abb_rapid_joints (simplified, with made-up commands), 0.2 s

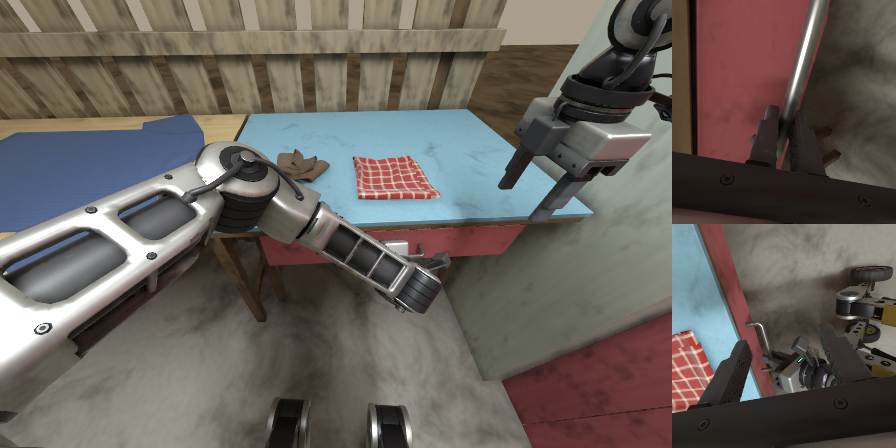R joints 118 59 -103 109 -73 95 132, 405 -261 284, 0 0 -100, -99 -14 0, 65. L joints 83 -14 -124 84 -140 80 36, 459 -90 44, 75 8 -66, -66 -8 -75, 12. Torso joints 288. Base. Head 3 46. Camera 120 4 504, 69 4 -72, 5 -100 0
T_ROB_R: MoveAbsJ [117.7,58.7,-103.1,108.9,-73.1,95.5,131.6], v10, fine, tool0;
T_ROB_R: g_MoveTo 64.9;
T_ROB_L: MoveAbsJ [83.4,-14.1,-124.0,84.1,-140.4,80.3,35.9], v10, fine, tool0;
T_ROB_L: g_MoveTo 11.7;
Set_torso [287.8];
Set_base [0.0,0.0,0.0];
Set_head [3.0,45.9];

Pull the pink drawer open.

T_ROB_R: MoveAbsJ [117.8,58.8,-103.1,109.1,-73.1,95.6,131.7], v10, fine, tool0;
T_ROB_L: MoveAbsJ [82.9,-14.9,-124.1,86.9,-140.3,83.0,38.0], v100, fine, tool0;
T_ROB_L: g_MoveTo 0.0;
Set_base [0.3,-0.1,0.0];
